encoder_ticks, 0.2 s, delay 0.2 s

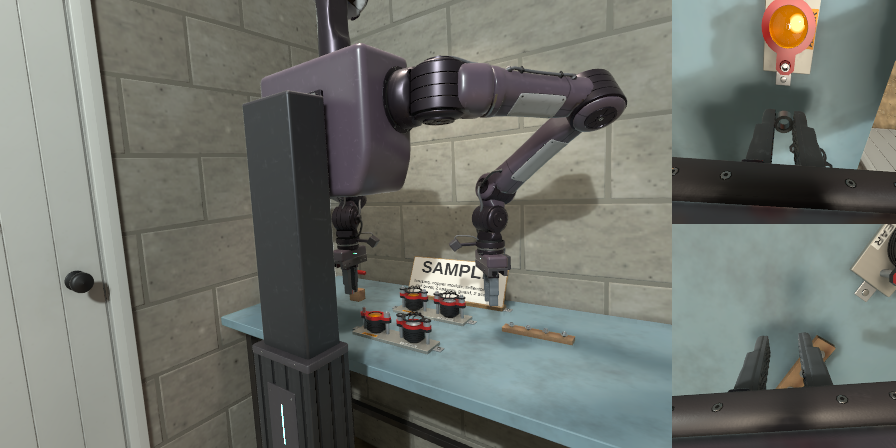R joints 85 45 -125 110 -54 -15 24, 371 -202 108, 0 0 -100, 80 60 0, 27. L joints 64 47 -110 129 -68 -38 77, 235 152 121, 0 0 -100, -100 0 0, 16. Torso joints 884. Base. Camera -600 -561 439, 74 67 -11, 66 -75 -7
3018,2562,630,3295,1429,1877,2316,27,2777,2585,800,3512,1270,1616,2928,16,884,0,0,2048

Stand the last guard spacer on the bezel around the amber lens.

3018,2649,633,3175,1449,1950,1981,27,2792,2458,800,3474,1227,1637,3040,13,884,0,0,2048
